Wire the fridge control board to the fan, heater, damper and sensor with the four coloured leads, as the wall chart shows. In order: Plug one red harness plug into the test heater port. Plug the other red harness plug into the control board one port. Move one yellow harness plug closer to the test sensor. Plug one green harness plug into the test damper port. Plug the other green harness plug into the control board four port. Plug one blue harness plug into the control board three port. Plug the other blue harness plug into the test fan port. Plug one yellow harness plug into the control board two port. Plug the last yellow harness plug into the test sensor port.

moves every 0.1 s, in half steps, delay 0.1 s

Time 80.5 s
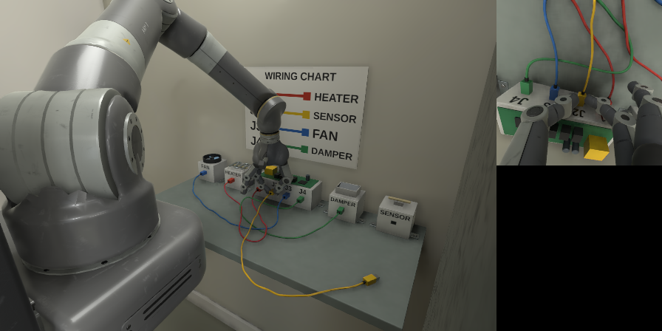C521 R518604468507599513408501540009t500488674i530594676m500519678r470595676e450478411

R508500517
R501500508
R496500501
R494500499
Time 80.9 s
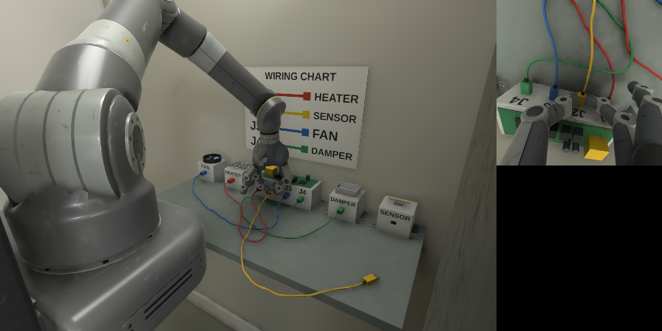C521 R518604468508599514408501540008t500488674i530594676m500519678r470595676e449477411

hold
hold
R500500502t500518491m500470485
Rt500506497m500489496
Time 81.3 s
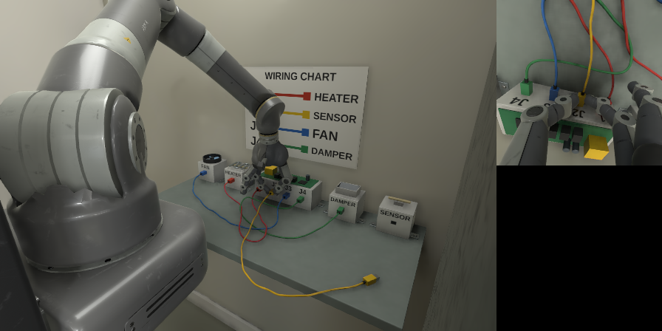C521 R518604468508599515409502541008t500488674i530594676m500519678r470595677e449477411

R500498502t500499500m500501500
R500494500t500498500m500502500
R497480493t500497500m500503500
R496466485t500497500m500503500
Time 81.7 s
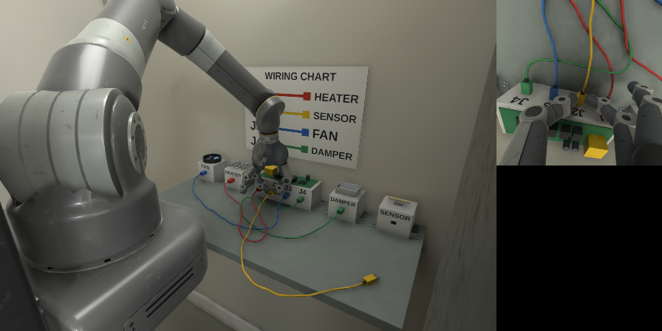C521 R518603468508599515408502540013t500485675i530594676m500521678r470595677e449476410

R504460470500502500500t500493500i500510495r500510495
R516460458500504500500t500493501i500520489m500499500r500517491e506458475
R529466438500506502500t500493501m500499500r500519489
R540470417500508502500i500515490r500515490
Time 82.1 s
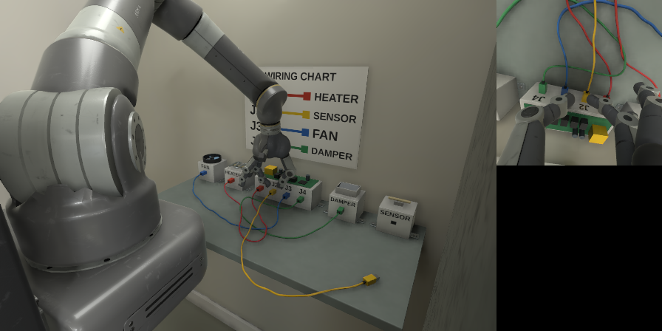C521 R520594460508598515409501542021t500479675i530607670m500523678r470606671e448469406

R548480404498510502500i500512491r500511492
R551490398498512502500i500510493r500510492
R551498398498512500500r500508493
R551498396498510500500i500504497
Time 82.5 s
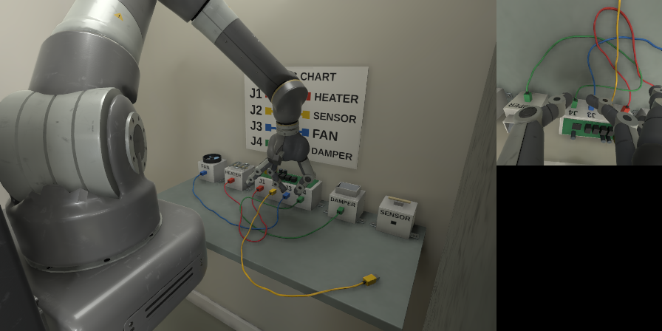C521 R530590439509599514413500549023t500476676i530622659m500523678r470621660e453460399

R551498396498510502500
R551500396498510502500i500501499r500504496
R551500396498510502500
R551500396500512500500
